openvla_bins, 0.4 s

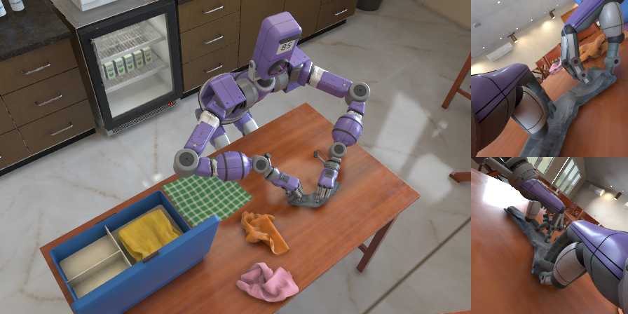R 247 159 1788, 30 70 65, 89 5 -46, 20, tips 15 28 124, 21 63 126, 4 64 125, -13 63 122. L 344 180 1780, -22 92 33, 28 -26 92, 0, tips 21 -44 80, 17 -48 125, 6 -43 74, -10 -40 66. Base. Camera 1486, 3 -64 -77

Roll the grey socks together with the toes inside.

129 128 128 124 137 120 23 128 132 129 128 122 128 128 123 128 128 122 128 128 128 128 128 128 128 0 128 128 128 128 128 128 128 128 128 128 128 128 128 128 128
